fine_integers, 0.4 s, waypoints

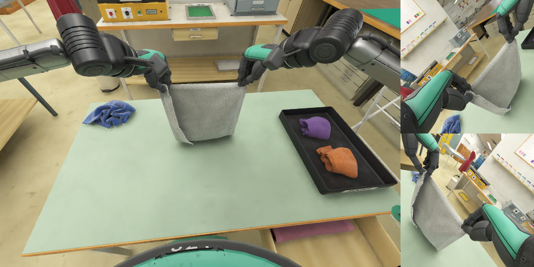R 486 -174 1100, 20 10 -97, 88 43 23, 0, tips 15 51 122, 22 53 126, 2 49 127, -12 47 121, -28 49 109. L 486 55 1099, 20 -10 -97, -88 42 -22, 0, tips 18 -45 122, 24 -57 126, 4 -54 124, -13 -52 123, -28 -52 109. Base. Head -6 49. Camera 98 -8 1378, 62 -7 -78, -10 -99 0
48591,-17377,110036,15962,25522,2954,0,1511,5058,12186,2219,5314,12618,226,4916,12689,-1213,4739,12115,-2787,4910,10937,48642,5469,109935,-16110,25441,-2920,0,1751,-4480,12225,2400,-5676,12557,447,-5359,12431,-1303,-5174,12270,-2756,-5226,10910,0,0,0,-1012,8499

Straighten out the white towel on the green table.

50360,-17455,114386,16003,25442,2997,0,2063,8144,10147,1892,2966,11485,557,3522,11870,-1213,4735,12116,-2787,4905,10937,50535,5526,114481,-16131,25237,-3178,0,2015,-7591,10395,1919,-3491,11536,480,-4414,11928,-1264,-5003,12200,-2744,-5317,10912,27,-6,-1,-1012,8511
